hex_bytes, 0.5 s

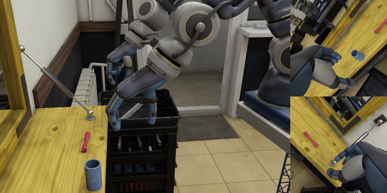R -78 312 793, 1 99 -11, -99 0 -17, 12, tips 13 22 104, 13 57 104, 5 36 62, -8 34 55. L -21 277 493, 0 100 -1, 99 0 11, 54, tips 12 -6 105, 18 -72 106, 3 -73 105, -10 -73 102. Camera 457, 0 42 91, 100 0 0

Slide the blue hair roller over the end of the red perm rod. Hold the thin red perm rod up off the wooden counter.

9F5BC0B8F7E68BE920BF68008008008008008008008008008008008008DE484B0E80E7FE98C55C800800800800800800800800800800800800
